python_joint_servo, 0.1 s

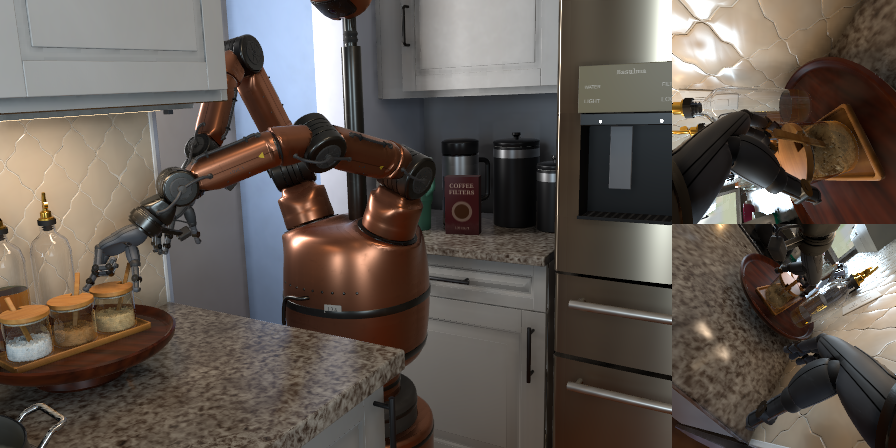R joints -32 23 -28 126 -98 11 97, 474 -140 1068, 0 0 -100, 100 0 0, 81, tips 13 -10 103, 18 89 104, 3 90 105, -11 90 102. L joints -10 70 17 48 -36 27 -45, 723 -52 1053, 46 21 -86, -42 91 -1, 59, tips 12 9 103, 13 -88 104, 5 -37 62, -8 -34 55. Torso joints 194. Camera 1434 947 1382, -80 -56 -20, -57 82 -5
right.servo_j([-0.561, 0.395, -0.496, 2.196, -1.715, 0.191, 1.695])
right.gripper.move(0.081)
right.move_thumb(0.013, -0.010, 0.103)
right.move_index(0.018, 0.089, 0.104)
right.move_middle(0.003, 0.090, 0.105)
right.move_ring(-0.011, 0.090, 0.102)
left.servo_j([-0.169, 1.219, 0.302, 0.835, -0.627, 0.469, -0.793])
left.gripper.move(0.059)
left.move_thumb(0.012, 0.009, 0.103)
left.move_index(0.013, -0.088, 0.104)
left.move_middle(0.005, -0.037, 0.062)
left.move_ring(-0.008, -0.034, 0.055)
torso.move(0.194)

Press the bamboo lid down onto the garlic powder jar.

left.servo_j([-0.170, 1.211, 0.305, 0.835, -0.625, 0.478, -0.793])
left.gripper.move(0.058)
left.move_thumb(0.013, 0.010, 0.103)
left.move_index(0.013, -0.087, 0.104)
